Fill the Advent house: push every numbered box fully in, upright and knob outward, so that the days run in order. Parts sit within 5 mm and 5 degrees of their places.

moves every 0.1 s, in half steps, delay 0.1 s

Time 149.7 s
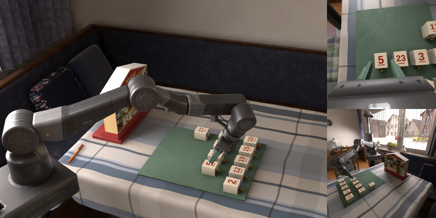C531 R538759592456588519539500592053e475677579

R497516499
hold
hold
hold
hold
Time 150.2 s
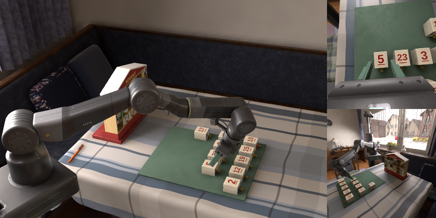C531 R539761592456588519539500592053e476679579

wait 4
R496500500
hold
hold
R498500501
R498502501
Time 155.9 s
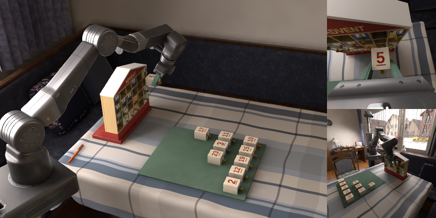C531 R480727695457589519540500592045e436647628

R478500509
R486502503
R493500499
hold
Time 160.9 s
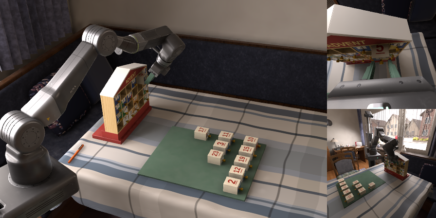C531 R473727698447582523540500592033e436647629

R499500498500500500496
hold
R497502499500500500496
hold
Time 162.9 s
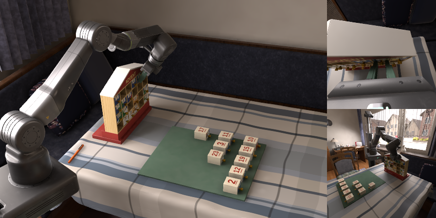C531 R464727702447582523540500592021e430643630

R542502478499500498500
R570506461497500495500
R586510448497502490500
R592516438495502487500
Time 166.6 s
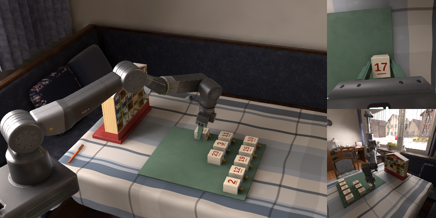C531 R531773654484598507539500592055e461680617

hold
hold
R497500499500500500496
hold
hold
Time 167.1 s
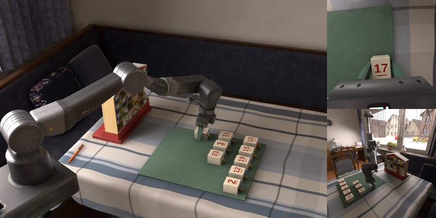C531 R531774653484598507539500592055e461681617

R497500499500500500496
hold
R499500498500500500496
hold
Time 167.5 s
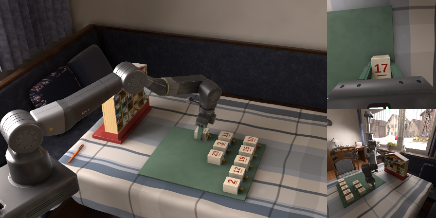C531 R531774653484598507539500592046e461681617

hold
R498500501500500500496
hold
hold
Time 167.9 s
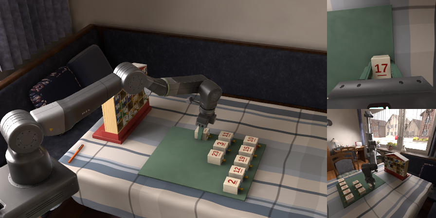C531 R531774653484598507539500592045e461682617

hold
R497480499
R497460499
R495444498
R487442498
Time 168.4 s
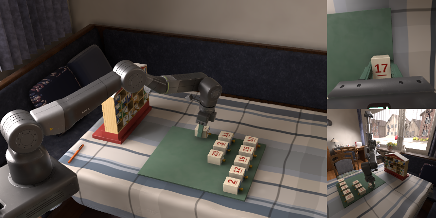C531 R531772654484598507539500592045e460678616

R472448494
R452460491
R430476487
R415490484
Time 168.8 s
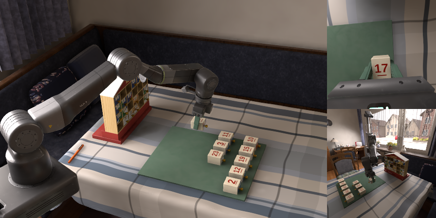C531 R525759652484598507539500592045e457664615

R411508482
R416522483
R430534487500502500500
R449538489
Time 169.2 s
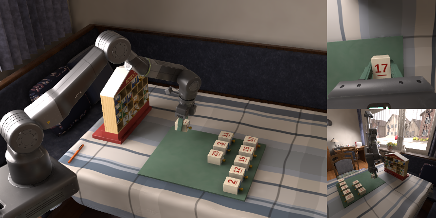C531 R507760649484598507539500592045e448648615

R468536492
R482532496
R493522499
R497514499
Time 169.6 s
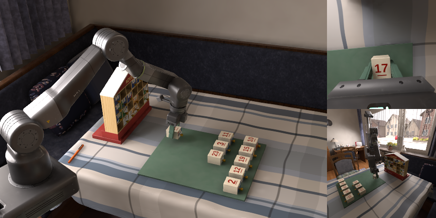C531 R499768647484598507540500592045e447647616

hold
hold
hold
hold
hold
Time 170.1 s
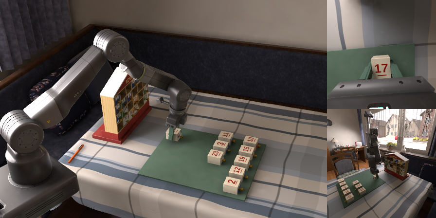C531 R499770647484598507540500592045e447648616

R497512499
R497524499
R499524498
R499518498500500500510
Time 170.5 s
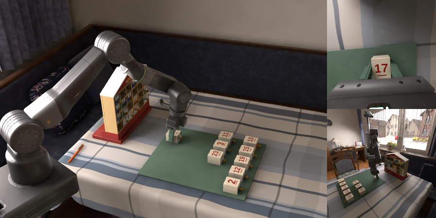C531 R499773647484598507540500592045e448650617

R499510498
hold
hold
hold
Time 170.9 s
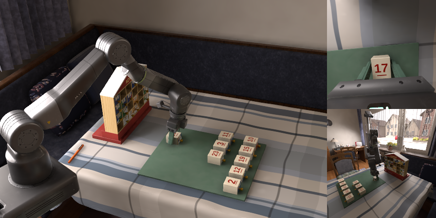C531 R499775647484598507540500592055e449651617

hold
R499498498503500505500
R502496499507500512500
R505496497509500520500
R506496494512500527500
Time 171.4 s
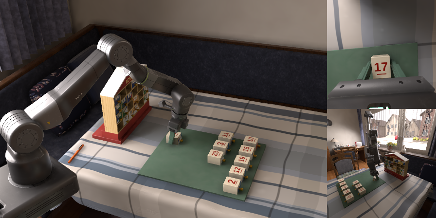C531 R500774647478597510540500592055e450652616

R509496495514500531500
R511498494514500531500
R509500495512500527500
R504502495510500524500
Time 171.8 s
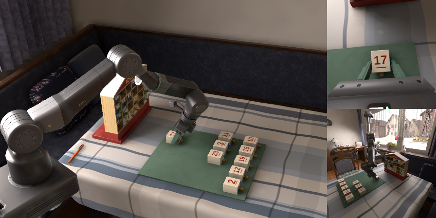C531 R502773646457588519540500592055e458662611

R503502496507500517500
R502502499506500511500
R499502498503500505500
hold
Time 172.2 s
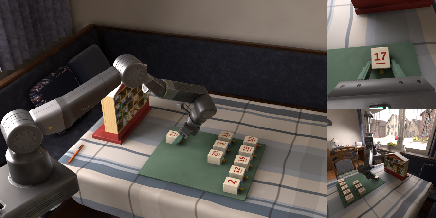C531 R503774645447582523540500592055e463670609

hold
R498500501500500500496
hold
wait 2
R497502499500500500496
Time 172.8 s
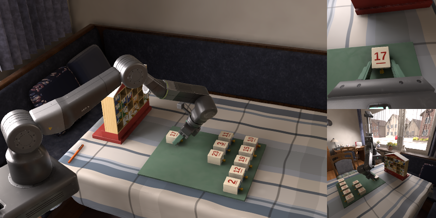C531 R503773645447581523540500592052e463670609

hold
R498500501500500500496
hold
R497500499
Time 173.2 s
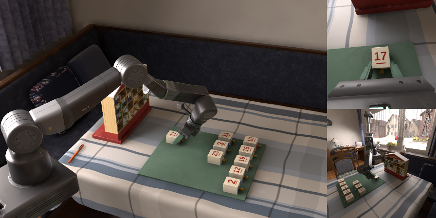C531 R503774645446581523540500592045e463671609

hold
R497500499500500500496
hold
hold
R498480501
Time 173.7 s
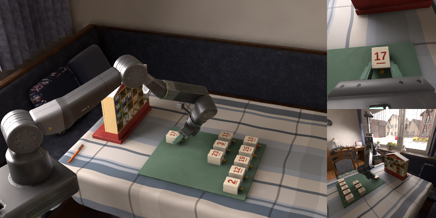C531 R503773645446581523540500592045e463671609

R498458505
R492442520
R487438539
R482442564
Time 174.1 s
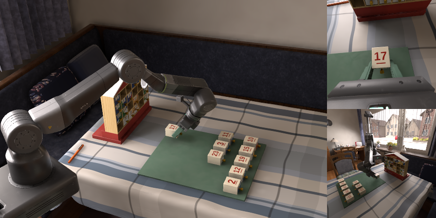C531 R503766647446581523540500592045e461665609

R473450582
R469460591
R467468597
R465476596
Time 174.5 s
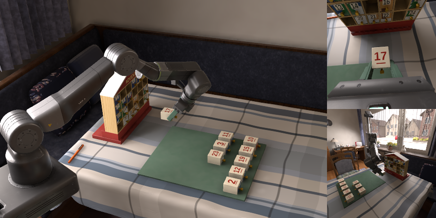C531 R497754666446581523539500592045e455662616

R462482595
R455486590
R449490579
R447492562
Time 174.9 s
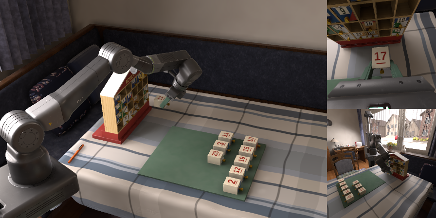C531 R488750687446581523539501592045e449664626

R449496545
R458498527
R467500515
R480500509
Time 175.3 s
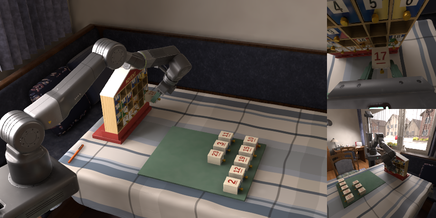C531 R479749695446581523540500592045e442662631

R487500505
R494500501
hold
hold
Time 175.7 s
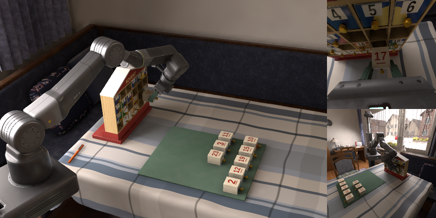C531 R476749697446581523540500592045e441661632

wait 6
R485502501501498497500
R473504505
R472502508
R479500507
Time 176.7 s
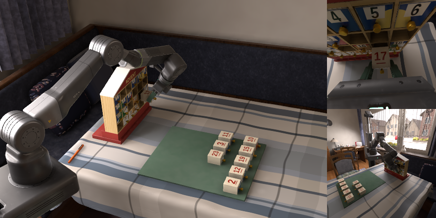C531 R473749698447582523539500592045e439659632

R486500503
hold
hold
hold
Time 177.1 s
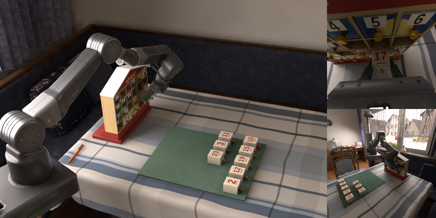C531 R471749699447582523539500592045e438657633

R487502505
R475502509
R472500511
R475500509500500500510
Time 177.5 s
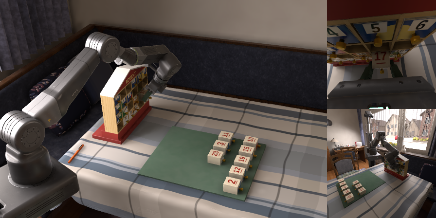C531 R469749700447582523539500592045e436656634

R484500504500500500508
hold
hold
R497502499
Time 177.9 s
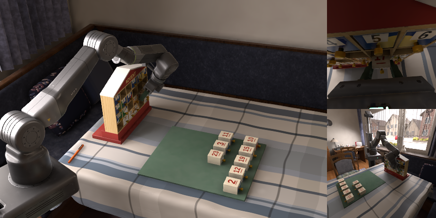C531 R466749701447582523539500592045e435655634

hold
R501500497
R514500493
R527500488
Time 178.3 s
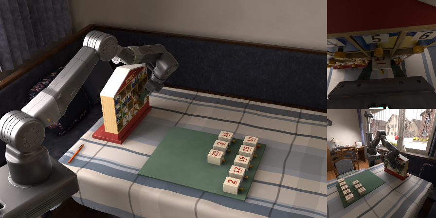C531 R466749701447582523539500592053e435655634

R530500484
R524500485500502500500
R514500493
hold
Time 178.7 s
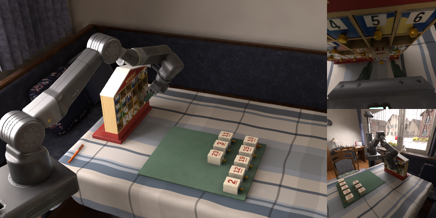C531 R471749698447582523539500592053e438657633

hold
R497502499500500500496
hold
hold
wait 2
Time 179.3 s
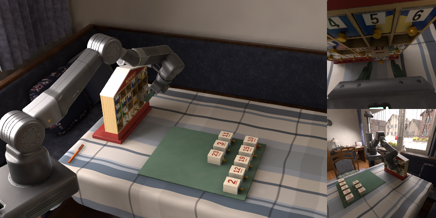C531 R472749698447582523540500592053e438658633

R499500498500500500496
hold
R499500498500500500496
hold
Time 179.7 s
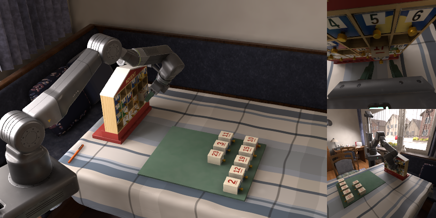C531 R472749698447582523540500592045e438658633

R499500498500500500496
hold
R497502499500500500496
hold
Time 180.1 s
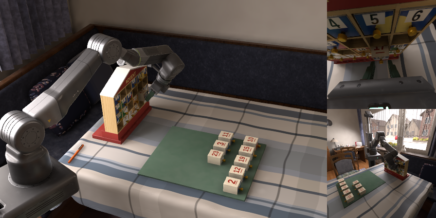C531 R472749698447582523540500592037e438658633

R499500498502500499496
R499500498
R499500498500500500496
hold
